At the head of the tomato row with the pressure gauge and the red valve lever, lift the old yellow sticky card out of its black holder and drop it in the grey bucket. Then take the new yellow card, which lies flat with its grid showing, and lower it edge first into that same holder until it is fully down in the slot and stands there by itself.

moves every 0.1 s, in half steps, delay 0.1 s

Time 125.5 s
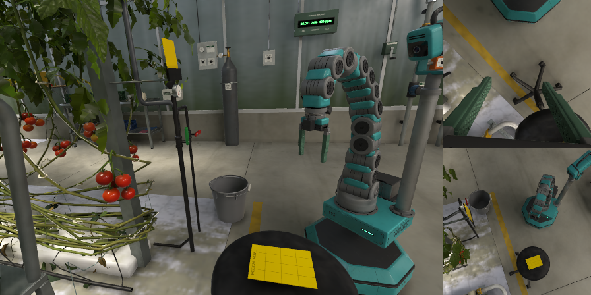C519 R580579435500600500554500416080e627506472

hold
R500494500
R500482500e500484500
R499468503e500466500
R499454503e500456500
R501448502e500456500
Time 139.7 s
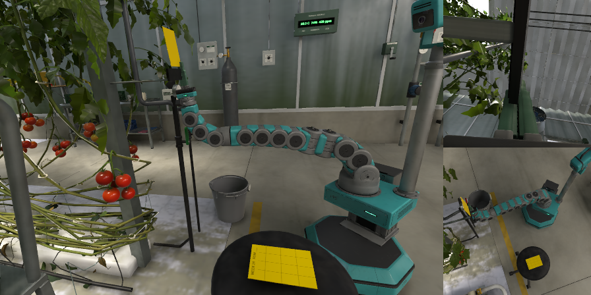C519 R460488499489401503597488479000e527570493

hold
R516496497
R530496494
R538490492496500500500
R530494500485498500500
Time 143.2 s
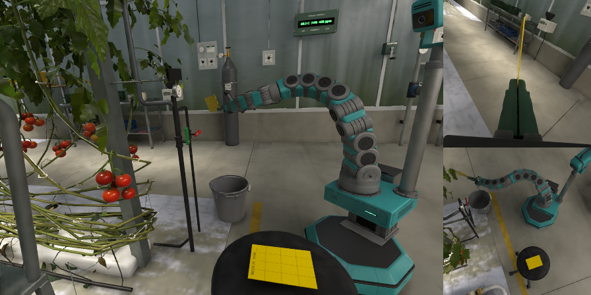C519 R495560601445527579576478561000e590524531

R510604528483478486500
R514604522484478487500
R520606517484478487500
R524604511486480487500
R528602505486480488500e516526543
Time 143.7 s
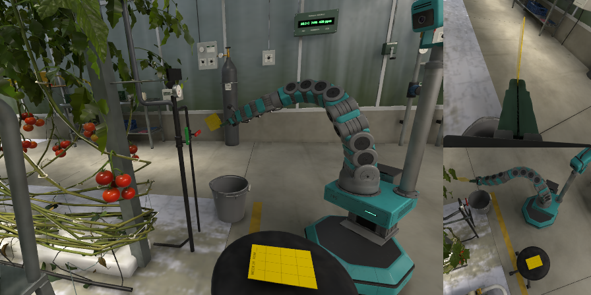C519 R498589608436545562560479578000e596534545

R533602501486480488500
R538606497486480487500
R539604490487480486500
R543600488487480486500
R548598490487482486500
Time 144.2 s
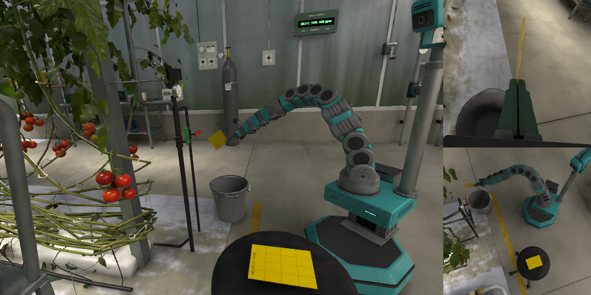C519 R506615607432558545544483588000e599540554

R548600490486480487500
R546600491486480487500
R544602492485480485500
R537604491484478483500
R530604489482478484500
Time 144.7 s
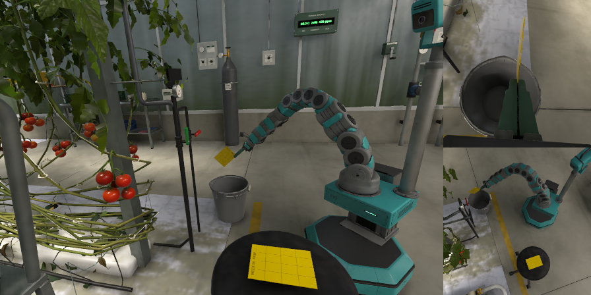C519 R519645605435572523524491597000e597550566

R520608491485482485500
R511600495489488490500
R507592497495494493500
R502574499
R500554500
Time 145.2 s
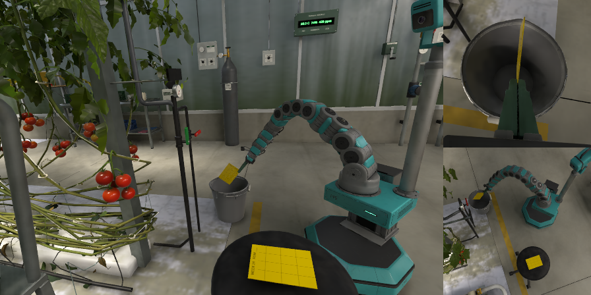C519 R523673603441581507511499599000e590568574

R500532500
R500514500
R500504500
hold
hold
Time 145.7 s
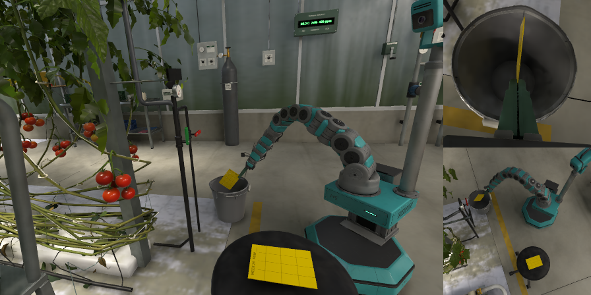C519 R523679603441580508512499599000e590572574

hold
hold
R497498499
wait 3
R500500500500500500524
hold
hold
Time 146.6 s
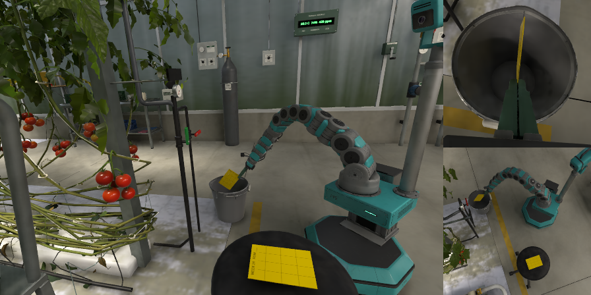C519 R523679603441580508512499599000e589573574

hold
hold
hold
hold
hold
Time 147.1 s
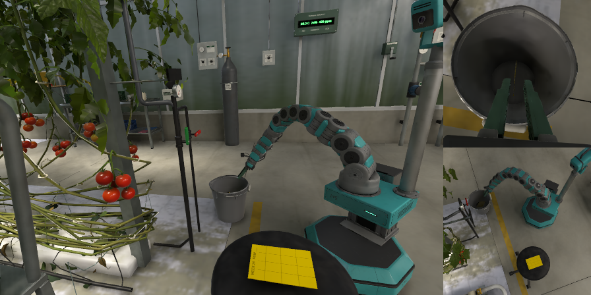C519 R523679603441580508512499599024e589573574

hold
hold
hold
hold
hold
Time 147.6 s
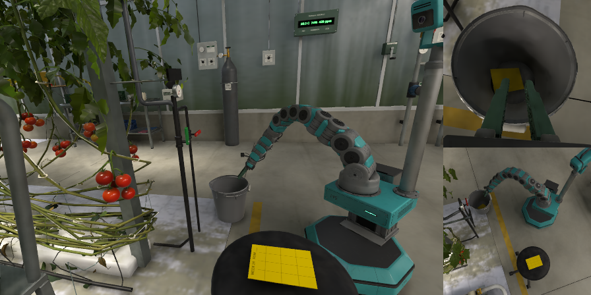C519 R523679603441580508512499599024e589573574

hold
hold
R499482492505496502500
R494464481512492502500
R485448461515488500500
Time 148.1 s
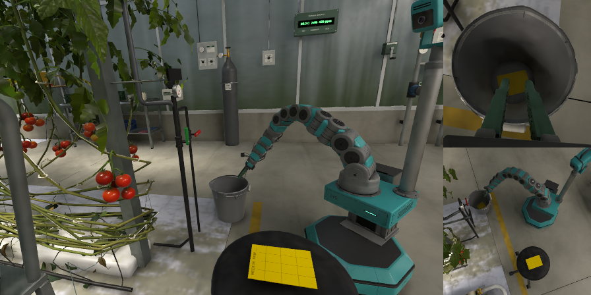C519 R522677602440580509510496599024e591570573

R477440442517486499500
R474442424516484497500
R472446414514484498500
R469448409514486496500
R468450405512488497500
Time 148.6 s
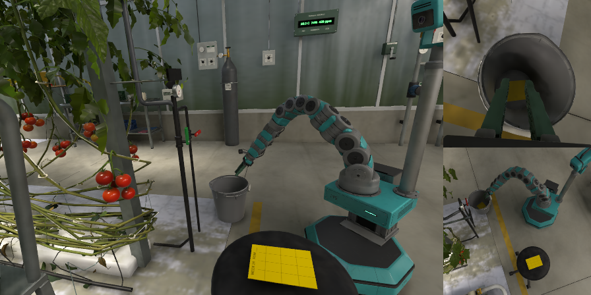C519 R517664587440579512498483598024e592559562

R469452407512488497500
R470456404512488497500
R470454404512490497500
R472456405510490498500
R473458403510490498500
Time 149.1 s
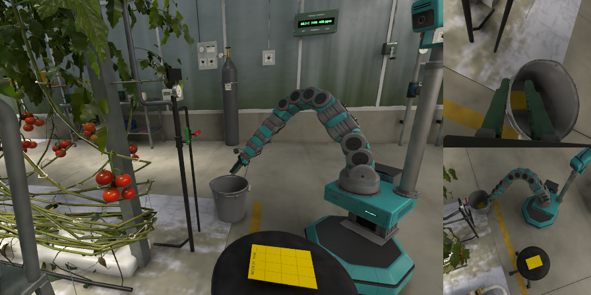C519 R507650558440579515486471595024e588547543

R476460404512492497500
R475458402513492499500
R478456403512492502500
R481460399511490500500
R484464398511490500500
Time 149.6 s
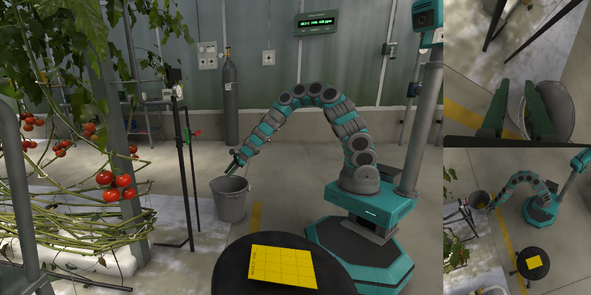C519 R501639532440577519478461589024e583538524

R486462397512492502500
R490458400514492503500
R492460399514490503500
R494462400512490503500
R499462396512490503500
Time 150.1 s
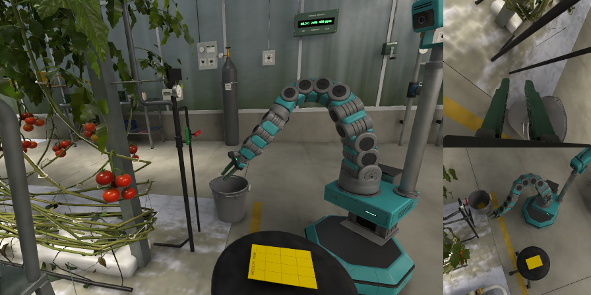C519 R497629504437574523471450582024e580532502

R502460397512490503500
R506460397512490503500e504474413
R509462398513488505500e508476412
R513462399513488505500e512478416
R518462399513488505500e515482419
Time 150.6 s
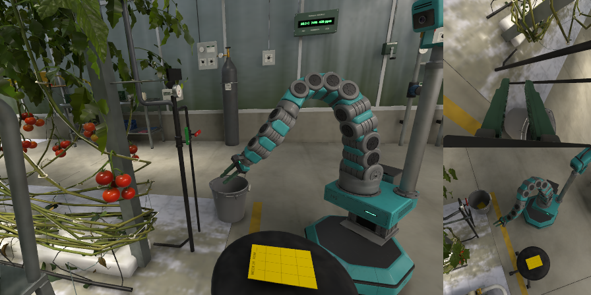C519 R498618476432569525465439571024e581525479

R520462400513486505500e521482421
R523462401513486505500e525482422
R526460399511486504500e529480425
R530460402511486506500
R533460405513486505500
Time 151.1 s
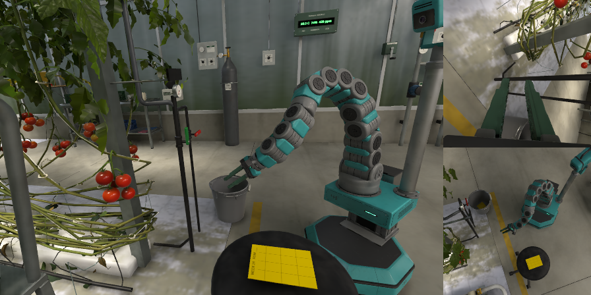C519 R504608448426563524460430559024e588520458

R537462404513484505500
R540462405513484505500
R543464408513484505500
R545466407513484505500e545488433
R547468406513484505500e548490434
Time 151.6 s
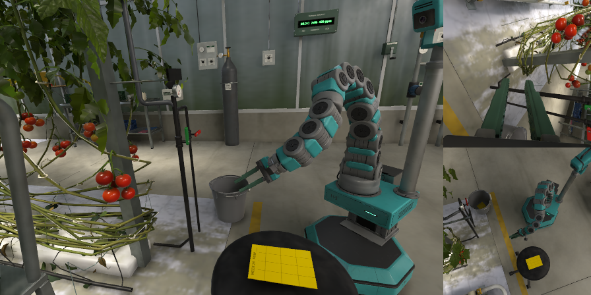C519 R514599424420557521456422545024e596517445

R549470407513484505500e547492438
R553474410513482505500e548494440
R555478409513482505500
R556482408513482505500
R558486408511482506500
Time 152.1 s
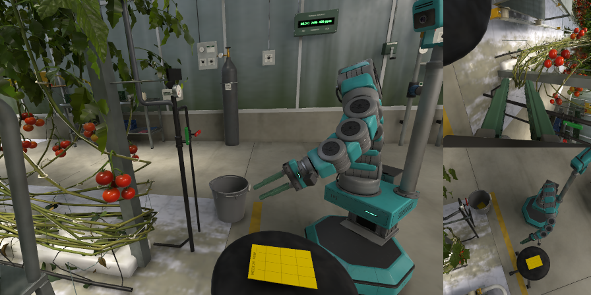C519 R529591396415550514454415525024e612515424

R559488409511484506500
R559492409511484506500
R558496412511484506500
R555500420511484506500
R548500429509486505500e549514451
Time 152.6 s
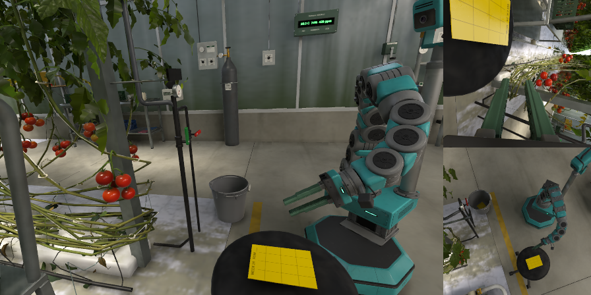C519 R544590373411545507456411510024e623517411

R535500446506488504500e540512461
R525498461505492502500
R514500481
R504498494500498500500
hold
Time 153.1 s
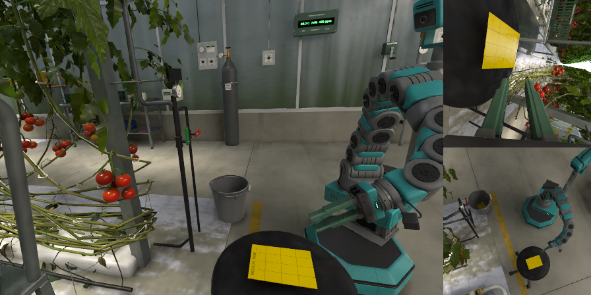C519 R553590359409542502458409500024e631520402

hold
hold
hold
R500498504
hold
R500498504
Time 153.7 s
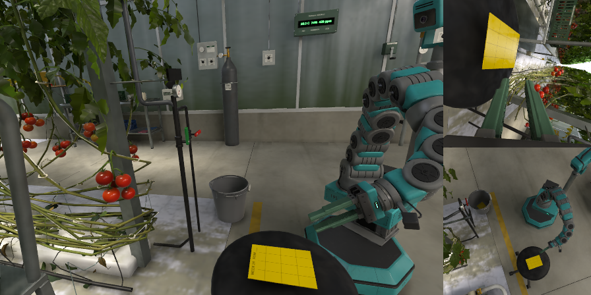C519 R553590359409542501458409500024e631520402

hold
R501498502
hold
R503502501499502503500
R504508498501504508500
R507518497502508514500
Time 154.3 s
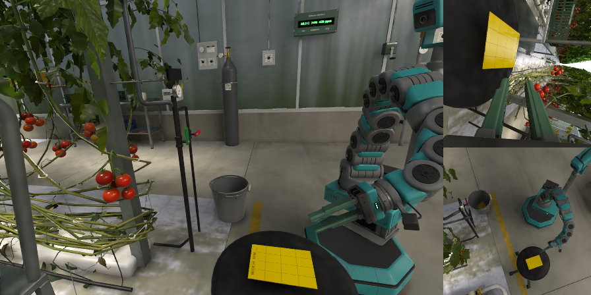C519 R553591359408540503460408500024e632522400

R510524493502512519500
R512532493501514523500
R513540490503516527500
R508542492504516529500
R501542491502514525500
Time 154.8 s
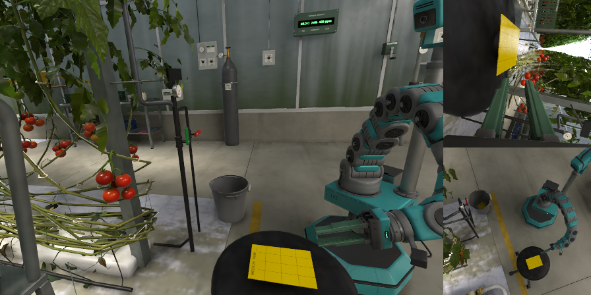C519 R555601357403519516481402502024e640541381

R487534495502512519500
R474522500501506513500
R468512507501504506500
R469502509
R478500505
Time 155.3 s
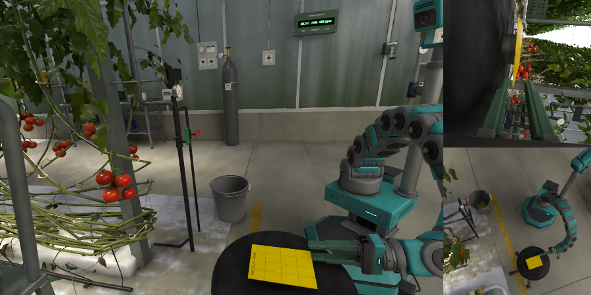C519 R549607356403509522491400502024e636553373

R488498503
hold
hold
hold
R501498502501500502476
hold
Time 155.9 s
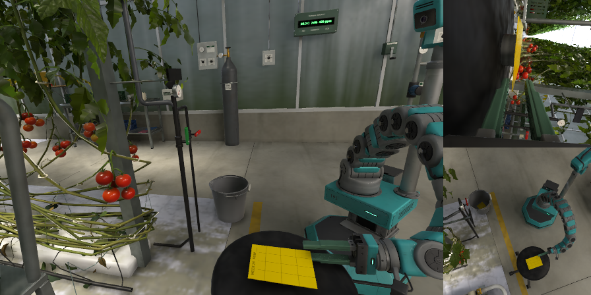C519 R548607357403508522492400502024e635553373

hold
hold
hold
hold
hold
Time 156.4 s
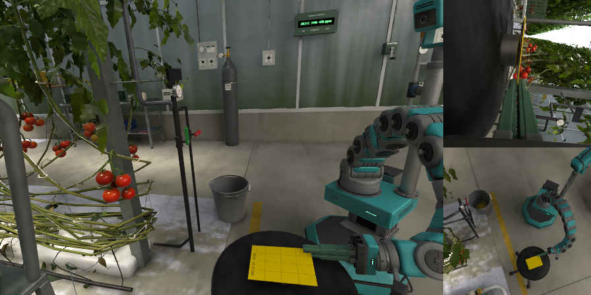C519 R548607357403508522492400501001e635553373

hold
R501490502
R501476502
R501458502
R501446502
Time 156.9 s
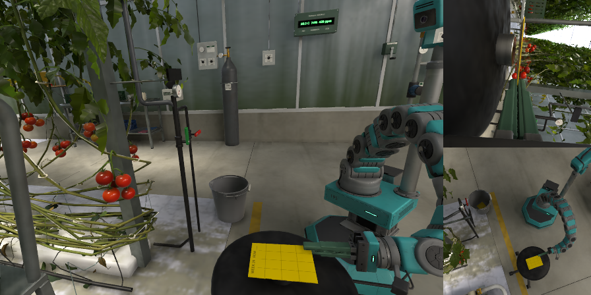C519 R548603357403508522492400501000e635550375

R501446502
R501456502
R500472500
hold
R501496502
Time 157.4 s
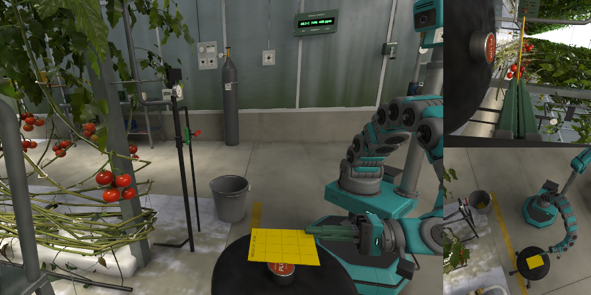C519 R548593357403508522492400501000e636543378

hold
hold
R497478503497502503500
R491454504497504508500
R478432505497508512500
R466418506496510517500
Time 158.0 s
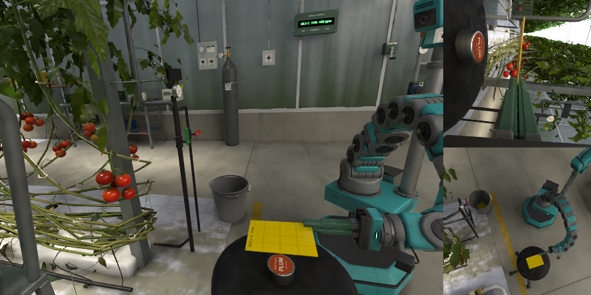C519 R545585357403504525497400503000e635541379

R452412510497510519500
R441408514497510519500
R434408518496508521500
R431412523496508521500
R429416526498508520500
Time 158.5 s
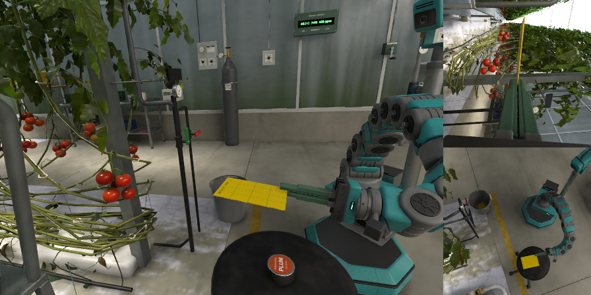C519 R529561361407488534515401506000e624538380

R428418529499508522500
R428420535499508522500
R430422539499506522500
R432420544499506524500
R436420549500506526500
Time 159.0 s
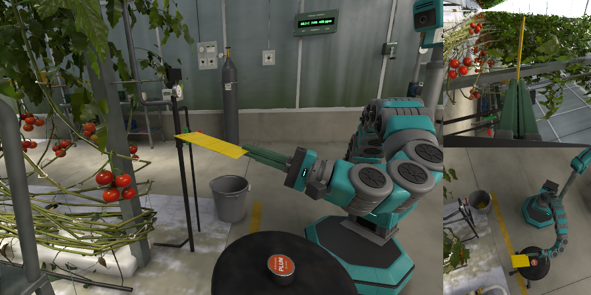C519 R510539370414471542534406506000e608538383

R439422555500506526500
R438424559500506526500
R441426565500506526500
R446428567501506528500
R450428571502506530500
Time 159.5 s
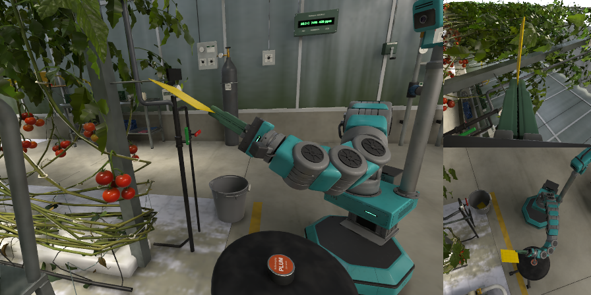C519 R494519386426452548556417503000e591539391

R454430574504504529500
R457432577504504529500
R460434580506504528500
R466436582506502528500
R470436587506502528500
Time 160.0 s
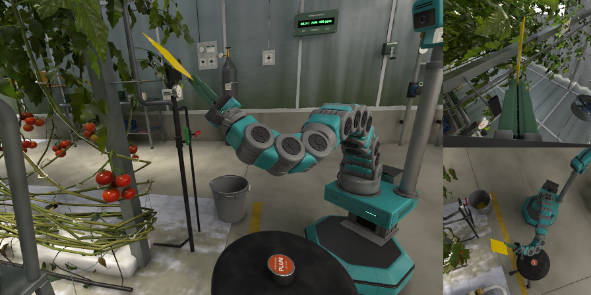C519 R482501407444433548576435498000e574540404

R472440588507502527500
R474444592510502528500
R480446596510502528500
R483450597509500527500
R486454600510500524500
